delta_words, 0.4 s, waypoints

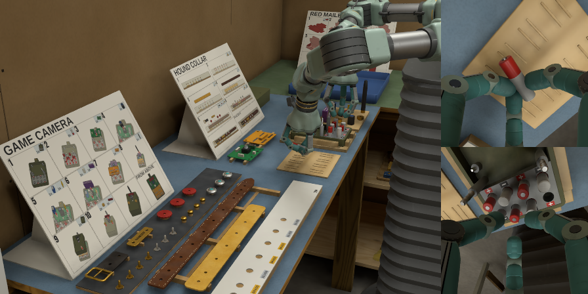R 377 558 1630, -3 99 -13, 98 5 20, 26, tips 0 -21 147, 18 11 147, -18 10 147. L 227 613 1449, -3 97 25, 65 -17 74, 7, tips 0 20 132, 5 -4 132, -7 -4 132. Base. Camera 663, 0 38 92, 100 0 0

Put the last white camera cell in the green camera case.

R left 36 up 30 near 24 tipnear 17 cw 35 tipright 8 open 1t500500500i500500500m500500500 L right 33 up 31 away 53 tipaway 26 cw 31 tipleft 10 close 7t500492495i489508491m509505492 B500500500
